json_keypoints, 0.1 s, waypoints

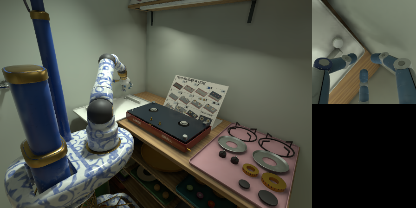R 585 540 98, 45 41 -80, 78 26 57, 30, tips 0 -24 145, 20 12 145, -20 11 145. Base. Camera -230 -605 527, 67 63 -38, 70 -72 4
{"arm": {"points": [530.8, 491.1, 193.8, 565.3, 533.1, 83.9, 604.4, 546.3, 112.8], "thumb": [0.0, -23.7, 145.4], "index": [19.9, 11.5, 145.2], "middle": [-20.0, 11.3, 145.2]}, "base": [0.0, 0.0, 0.000]}

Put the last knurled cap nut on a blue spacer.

{"arm": {"points": [529.8, 492.2, 180.1, 563.9, 533.0, 69.6, 603.1, 547.9, 99.0], "thumb": [0.0, -25.5, 146.4], "index": [21.8, 13.1, 146.2], "middle": [-22.8, 13.0, 146.2]}, "base": [-0.2, 0.3, 0.000]}
